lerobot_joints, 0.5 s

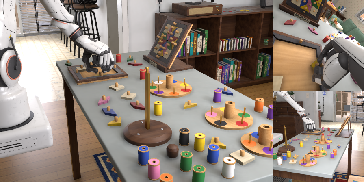R joints -53 18 117 -70 61 101, 484 323 783, 5 -2 -100, 88 -47 6, 7, tips 25 45 154, 26 84 157, 9 63 91, -14 60 80, -31 59 73. Torso joints 382. Base. Camera 75 -1003 1246, 38 85 -37, 91 -41 -1
{"j1.pos": -52.7, "j2.pos": 17.9, "j3.pos": 116.5, "j4.pos": -70.0, "j5.pos": 61.0, "j6.pos": 101.2, "grip.pos": 5, "thumb_x.pos": 24.9, "thumb_y.pos": 45.2, "thumb_z.pos": 154.2, "index_x.pos": 26.0, "index_y.pos": 83.8, "index_z.pos": 156.7, "middle_x.pos": 8.9, "middle_y.pos": 62.8, "middle_z.pos": 90.9, "ring_x.pos": -14.0, "ring_y.pos": 60.3, "ring_z.pos": 80.5, "little_x.pos": -31.1, "little_y.pos": 59.3, "little_z.pos": 72.8, "t1.pos": 381.6, "forward.pos": 0.0, "left.pos": 0.0, "turn_left.pos": 0.0}

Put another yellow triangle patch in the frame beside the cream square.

{"j1.pos": -44.1, "j2.pos": 5.1, "j3.pos": 122.6, "j4.pos": -67.0, "j5.pos": 53.9, "j6.pos": 86.0, "grip.pos": 9, "thumb_x.pos": 24.9, "thumb_y.pos": 42.2, "thumb_z.pos": 154.2, "index_x.pos": 24.2, "index_y.pos": 91.1, "index_z.pos": 156.7, "middle_x.pos": 8.9, "middle_y.pos": 61.3, "middle_z.pos": 104.9, "ring_x.pos": -13.9, "ring_y.pos": 56.9, "ring_z.pos": 93.0, "little_x.pos": -30.8, "little_y.pos": 56.4, "little_z.pos": 81.4, "t1.pos": 381.6, "forward.pos": 0.0, "left.pos": 0.2, "turn_left.pos": 0.0}
